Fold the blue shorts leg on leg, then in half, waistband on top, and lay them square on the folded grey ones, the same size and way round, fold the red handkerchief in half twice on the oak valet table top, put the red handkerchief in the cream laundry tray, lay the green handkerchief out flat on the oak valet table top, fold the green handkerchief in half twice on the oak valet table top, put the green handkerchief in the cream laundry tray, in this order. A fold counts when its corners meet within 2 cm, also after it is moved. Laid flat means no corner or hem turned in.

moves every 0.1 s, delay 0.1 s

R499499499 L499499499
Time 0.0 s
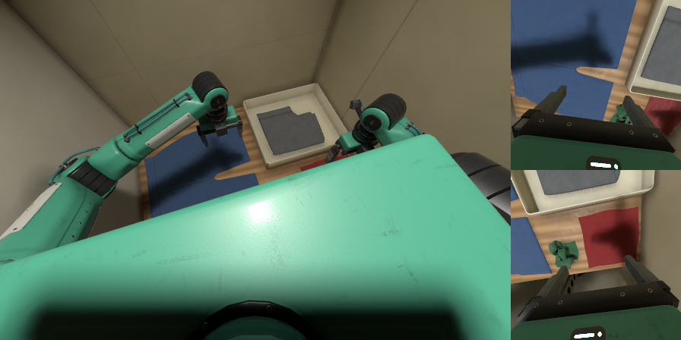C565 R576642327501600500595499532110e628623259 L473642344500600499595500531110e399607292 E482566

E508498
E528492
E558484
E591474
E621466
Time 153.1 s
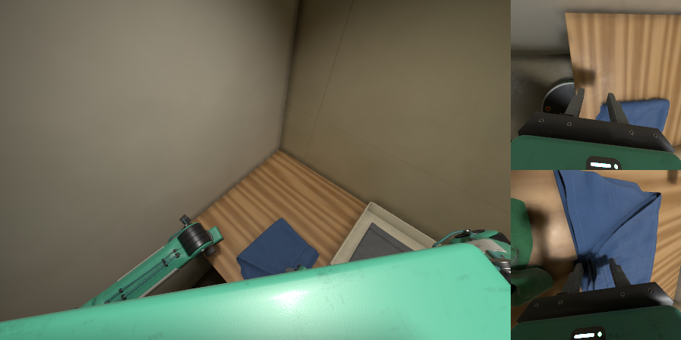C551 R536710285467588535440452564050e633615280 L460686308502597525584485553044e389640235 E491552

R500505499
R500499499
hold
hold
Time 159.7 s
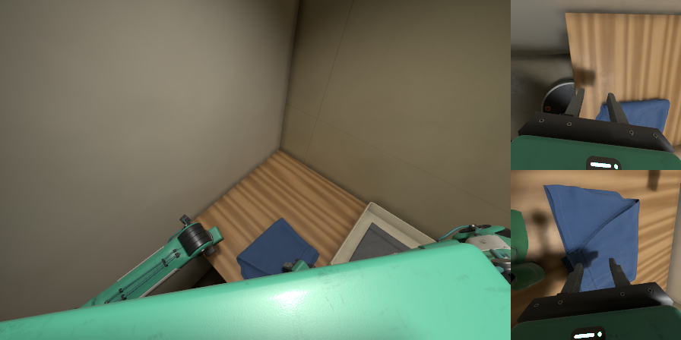C551 R533697287467588535440452564050e635612282 L460686308502597525584485553044e389640235 E491552

R484497507499503500500 L513496520500501499500
R476495512499504499500 L519494530500501498500
R471495513498504499500 L522493536499501498500
R467494515498505499500e471517519 L525493540499501497500
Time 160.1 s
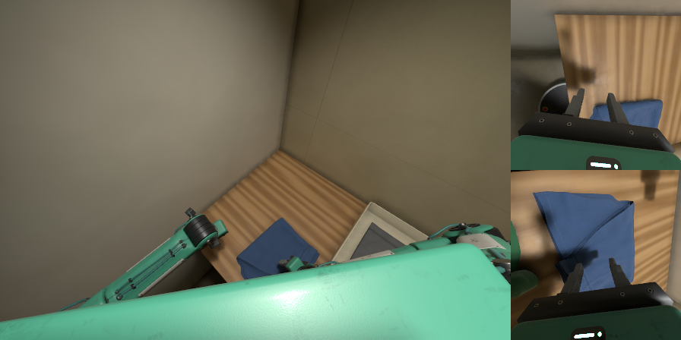C551 R527697290469589535442454567050e630616285 L465685316503597525584484552044e394642242 E491552

R466494515498505499500e469516520 L527492541500502497500
R466493515498505499500 L528492542500502497500
R466493515498505499500 L527492542499502497500
R466494515498505499500 L527491542499501497500e528494539
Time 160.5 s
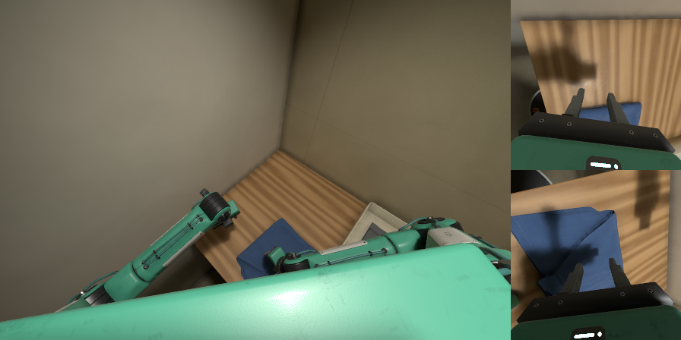C551 R512694297473590533447457573050e614625293 L478682335508597523585481550044e409643261 E491552

R466494515498505499500 L527491542500501497500e528491538
R466494515498505499500 L527492542500501497500e529490536
R466493515498505500500 L527492541500502497500e530488535
R469494513498505500500 L525492537500502497500
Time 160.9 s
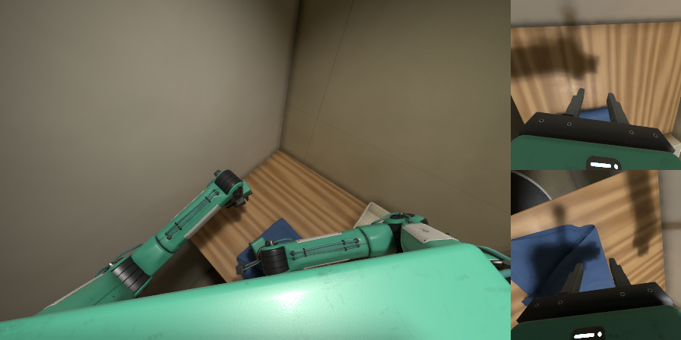C551 R498692304477592532451460578050e600630298 L489679353513597521585478549044e422639276 E491552

R474494512498505500500 L521492533500501497500
R480496508499503499500 L516494525
R484496506499502499500 L512495518500501499500
R491498502 L506497509
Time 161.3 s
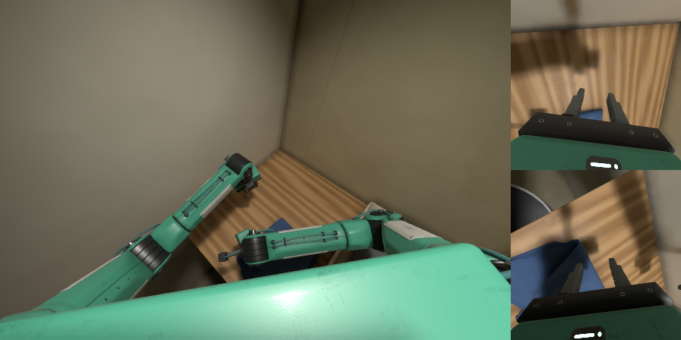C551 R489690308479593531456462581050e592632300 L497677365516597520585476548044e429635283 E491552

L502498502501500499500
hold
hold
hold
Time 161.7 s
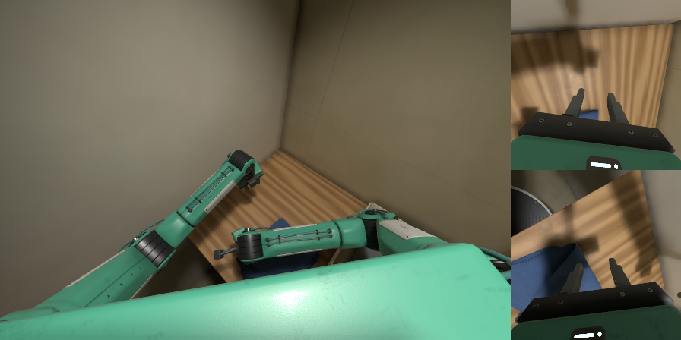C551 R486690309480593531456463582050e590632301 L499676368517596521585475547044e431634285 E491552

hold
B500501498
B498503492
B497506483
B495510474
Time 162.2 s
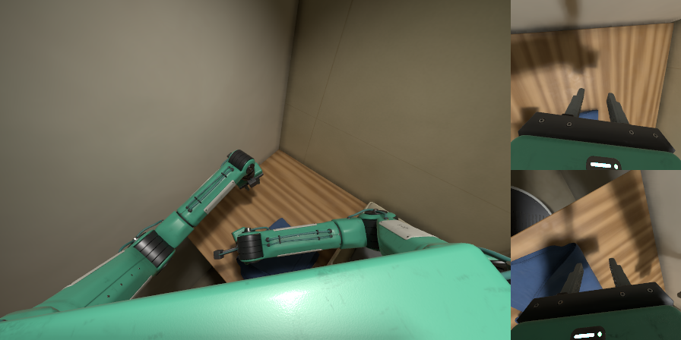C551 R486690309480593531456463582050e590632300 L499676368517596521585475547044e431634285 E491552

B493514466
R499499499 L499499499 B491517458
B491520450
B490523442
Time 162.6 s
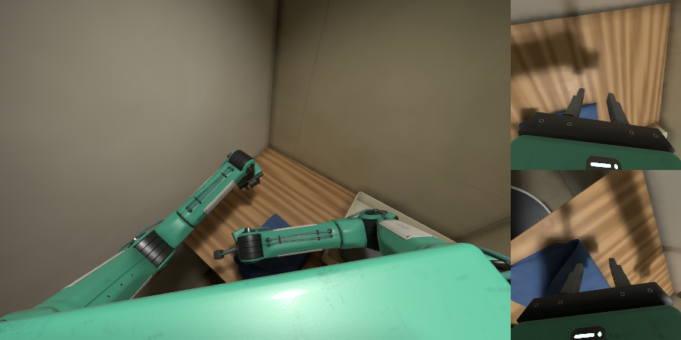C551 R486690309479593531456463582050e589632301 L498676368517596521585475547044e431634285 E491552

B488526435
B487528430
B487529426
B486531421
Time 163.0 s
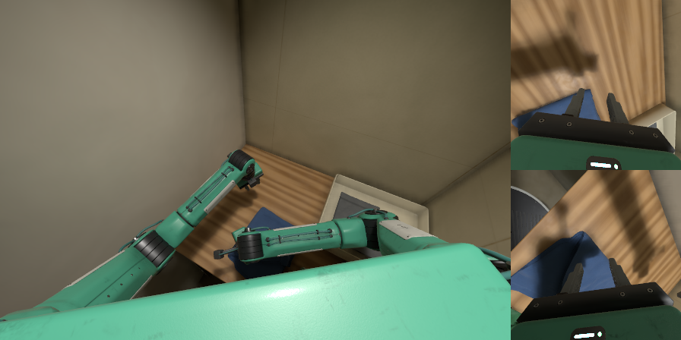C551 R486690309479593531456463582050e589632301 L499676368517596521585475547044e431634285 E491552

B486532418
B485534415
B485534415
B485534415
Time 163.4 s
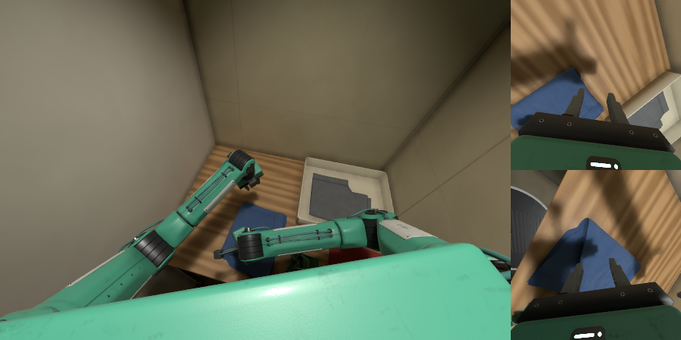C551 R486690309479593531456463582050e589632301 L499676368517596521585475547044e431634285 E491552

B486534416
B486533418
B486531421
B487530424
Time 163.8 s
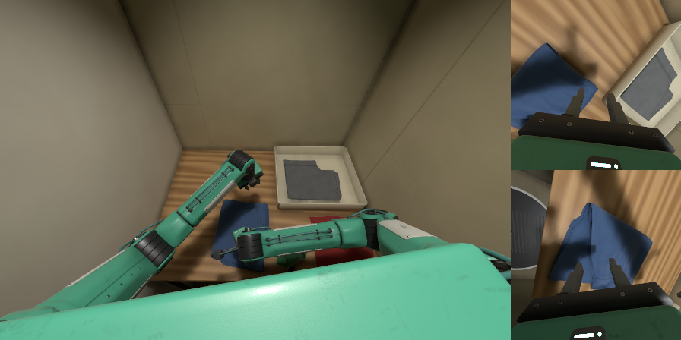C551 R486690309479593531456463582050e591632298 L499676368517596521585475547044e432634287 E491552

B487529428
B488526434
B489523441
B491520449
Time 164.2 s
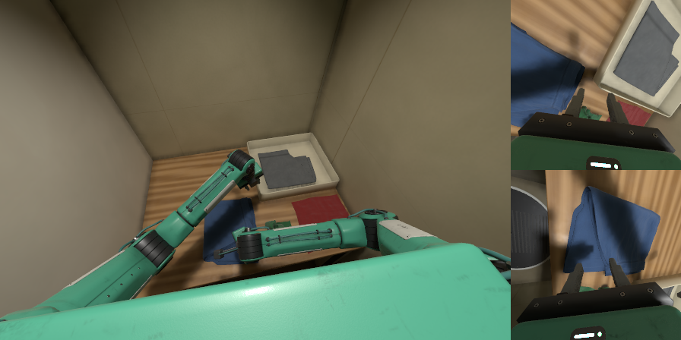C551 R486690309480593531456463582050e590632299 L499676368517596521585475547044e431634286 E491552

B492518455
B493514463
B494511472
B496507481
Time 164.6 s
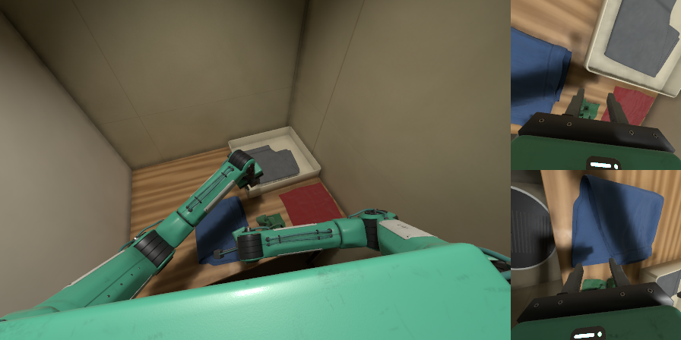C551 R487690309480593531456463582050e590632300 L499676368517596521585475547044e431634286 E491552

B498504490
hold
hold
hold
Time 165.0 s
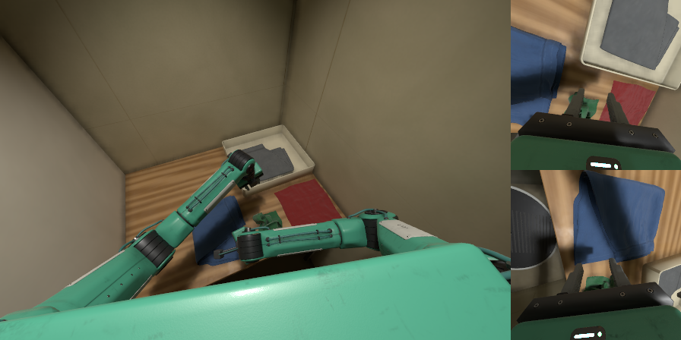C551 R486690309480593531456463582050e590632301 L499676368517596521585475547044e431634286 E491552

hold
hold
L496501499499501501500
L482511499496502503500
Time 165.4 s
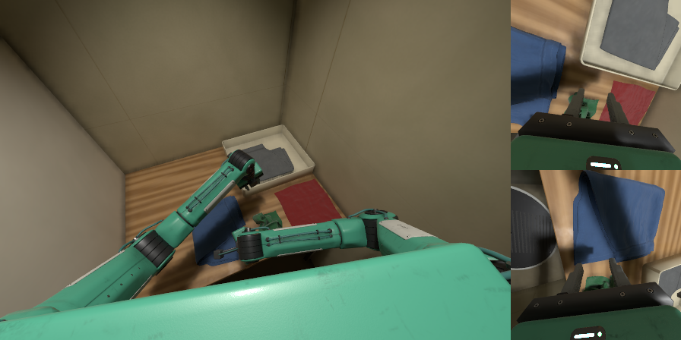C551 R486690309479593531456463582050e590632301 L499676368517596521585475547044e431634285 E491552

L458525497490505505500
L431536494484508507500
L408540489478511506500
L396538482475511503500
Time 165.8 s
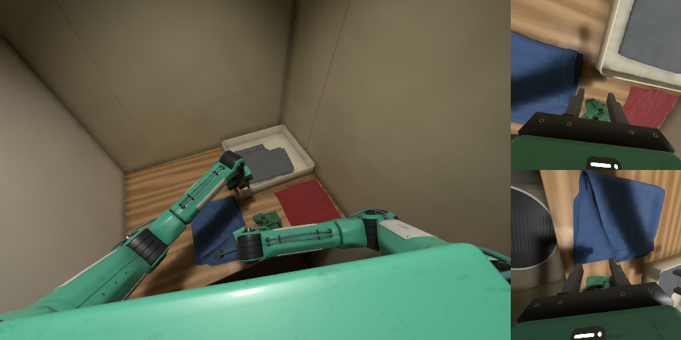C551 R486690309479593531456463582050e589632301 L482686367511599507589487544044e424632286 E491552

L394530477475510498500
L405517475478508494500e464484504
L420508476482505492500e468484504
L443502481488503493500e478487503
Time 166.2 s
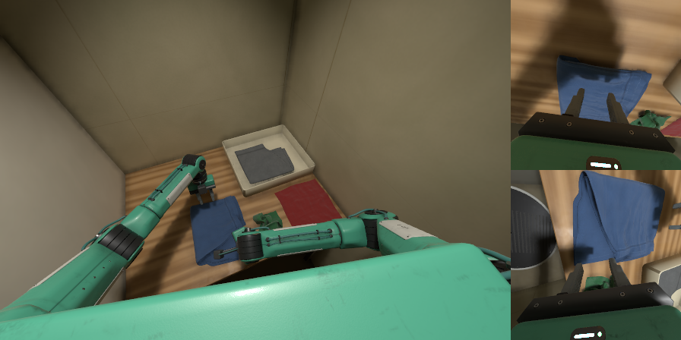C551 R487690309480593531456463582050e590632301 L436699357512594468595498531044e406625287 E491552

L468500488494502495500
L488499495498501498500
hold
hold
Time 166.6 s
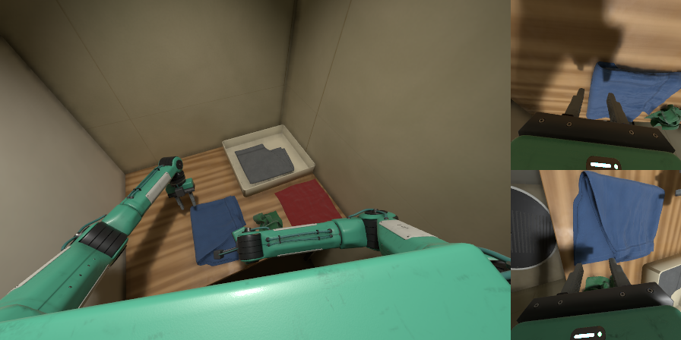C551 R487690309480593531456463582050e590632301 L424700354518590460595494530044e402624287 E491552

hold
hold
hold
L501498499
hold
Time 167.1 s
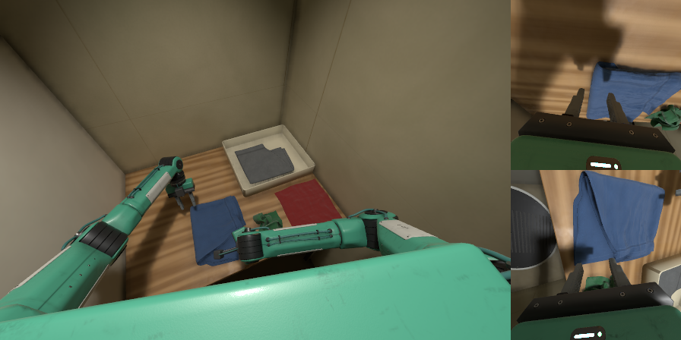C551 R487690309480593531456463582050e590632301 L424699354517590460595495530044e402624287 E491552

hold
hold
R500500499500501500500
R497501500499503501500
R492503501498508502500e490502501
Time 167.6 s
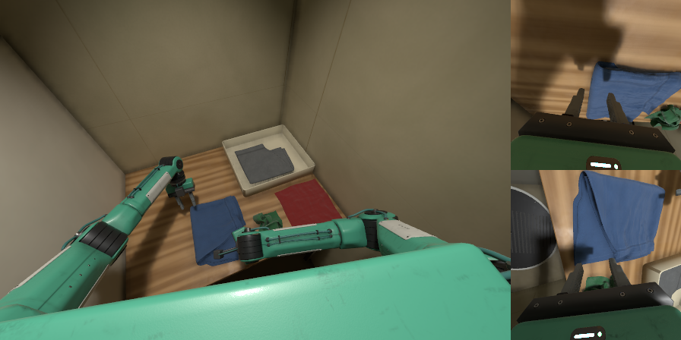C551 R486690309480593530458464583050e589632301 L424699354517590460595495530044e402624287 E491552

R487506502497514502500e482504502
R482509503495520503500e475506502 L501499499
R476510503494525504500e470507500
R472511503493529505500e465507499
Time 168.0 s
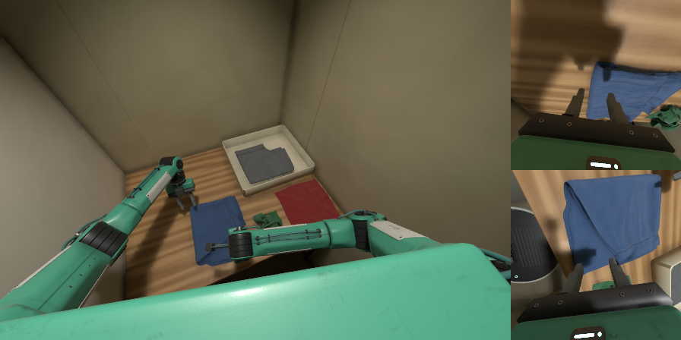C551 R479694311484594529484468593050e580635301 L425699354517590460595495530044e402624287 E491552

R469511501492533505500e460507498
R466510499492536505500e456507497
R464508498492538505500e454505495
R463507496492538505500e453503494
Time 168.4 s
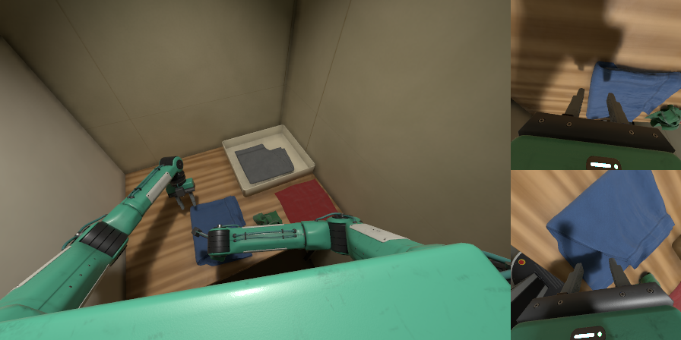C551 R464698311491597524534480592050e562638299 L425699354517590460595495530044e403624287 E491552

R465505493492538504500e454501493
R467503491493537503500e456500492
R469501489494535502500e459498491
R472500489495532502500e462497491
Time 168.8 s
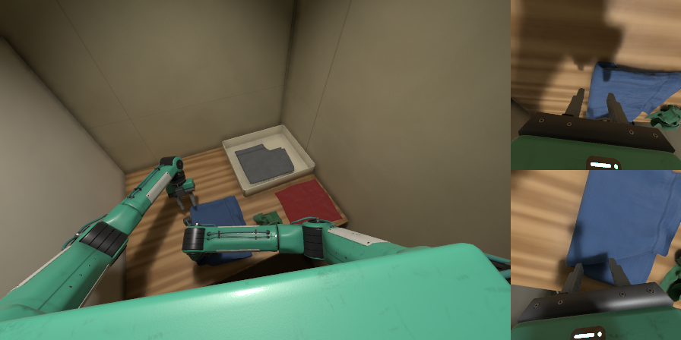C551 R452700308497599517573490568050e548638297 L425699354517590460595495530044e403624287 E491552

R476499489495527501500e468496492
R481498490496522501500e474496494
R486497492497517500500e480496495
R492498494498511500500e487497497
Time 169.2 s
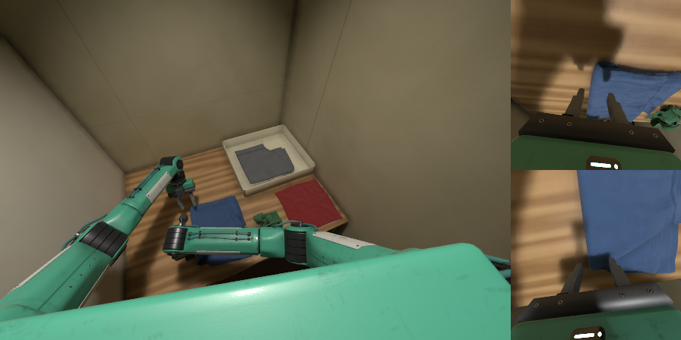C551 R442700304502599510593495537050e535637293 L425699354517590460595495530044e403624287 E491552

R497499496499505500500
hold
hold
hold
hold
